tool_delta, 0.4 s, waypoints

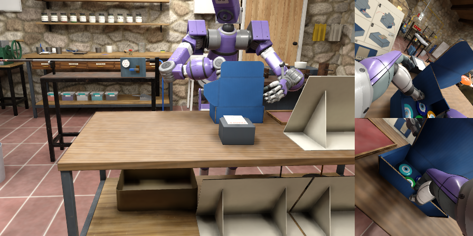R 262 375 1424, 0 99 12, 27 12 -96, 0, tips 16 40 124, 20 53 125, 4 51 124, -12 47 121. L 388 275 1295, -92 38 -8, -8 0 100, 80, tips 16 3 124, 21 -92 125, 4 -92 125, -12 -93 122. Base. Camera 416, 0 29 96, 100 -1 0

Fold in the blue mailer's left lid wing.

R500500505500500500500t502529486i500484493m500495498r501497498 L504491522501500499498t501497501i500500500m500500500r500500500 B500500500
